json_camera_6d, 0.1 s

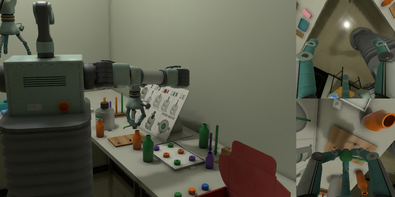R -70 135 1768, -1 97 26, -93 9 -36, 27, tips 0 -20 146, 19 11 146, -19 11 146. L -658 -218 1604, -1 97 26, 98 -4 18, 142, tips 0 82 147, 71 -41 147, -71 -41 147. Base. Camera 687, 1 -97 -26
{"right": {"position": [-0.070, 0.135, 1.768], "rotation": [0.367, 0.242, -0.898, -0.930, 0.090, -0.355], "gripper": 0.027, "thumb": [0.000, -0.020, 0.146], "index": [0.019, 0.011, 0.146], "middle": [-0.019, 0.011, 0.146]}, "left": {"position": [-0.658, -0.218, 1.604], "rotation": [-0.187, -0.257, 0.948, 0.982, -0.041, 0.182], "gripper": 0.142, "thumb": [0.000, 0.082, 0.147], "index": [0.071, -0.041, 0.147], "middle": [-0.071, -0.041, 0.147]}, "base": [0.000, 0.000, 0.000]}

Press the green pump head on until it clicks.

{"right": {"position": [-0.099, 0.085, 1.788], "rotation": [0.354, 0.242, -0.903, -0.935, 0.085, -0.344], "gripper": 0.012, "thumb": [0.000, 0.004, 0.132], "index": [-0.012, -0.007, 0.125], "middle": [0.013, -0.007, 0.124]}, "left": {"position": [-0.658, -0.218, 1.605], "rotation": [-0.187, -0.257, 0.948, 0.982, -0.043, 0.182], "gripper": 0.142, "thumb": [0.000, 0.082, 0.147], "index": [0.071, -0.041, 0.147], "middle": [-0.071, -0.041, 0.147]}, "base": [0.000, 0.000, 0.000]}
